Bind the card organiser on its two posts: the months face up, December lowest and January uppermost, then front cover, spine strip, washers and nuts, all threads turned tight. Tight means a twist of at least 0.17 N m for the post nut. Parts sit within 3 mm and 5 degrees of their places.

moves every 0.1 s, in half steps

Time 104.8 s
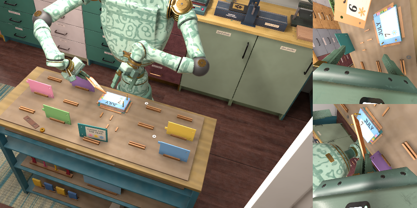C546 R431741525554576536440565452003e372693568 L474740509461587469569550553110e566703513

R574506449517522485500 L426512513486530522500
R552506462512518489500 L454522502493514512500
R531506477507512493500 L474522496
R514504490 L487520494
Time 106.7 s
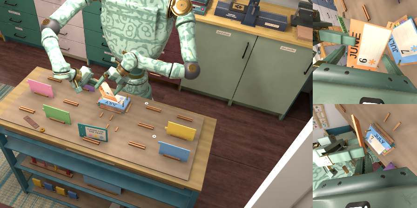C546 R446742514568565535443576470003e382696560 L453748510440575472567566533110e558711516

L502502501
L502502501500500500484
hold
hold
hold
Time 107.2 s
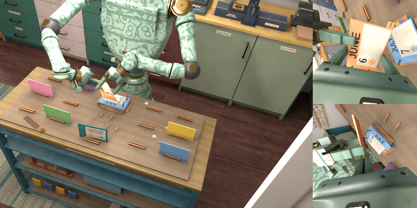C546 R446742514568565535443576470003e382696560 L453748510440575472567566533095e558711516

hold
hold
hold
hold
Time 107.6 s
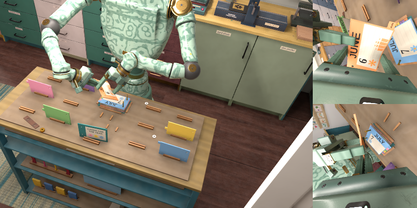C546 R446742514568564535443576470003e382696560 L453748510440575472567566533095e558711516

R500502500500500500521
hold
hold
hold
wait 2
